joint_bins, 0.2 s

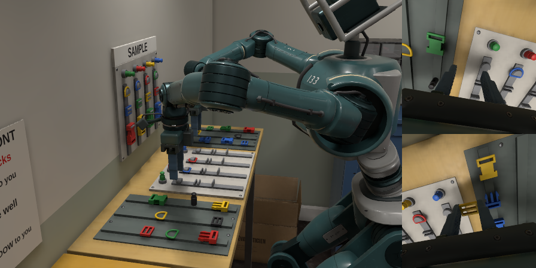R joints 111 37 -115 96 -75 77 -125, 485 -180 62, 0 0 -100, -3 -100 0, 32. L joints 113 37 -117 102 -74 74 -121, 458 161 63, -1 -1 -100, 1 -100 1, 47. Torso joints 281. Base. Camera 170 1119 503, 21 -92 -32, -98 -22 -1

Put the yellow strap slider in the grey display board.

130 112 130 140 130 123 151 48 131 150 124 132 123 132 112 110 128 128 128 128
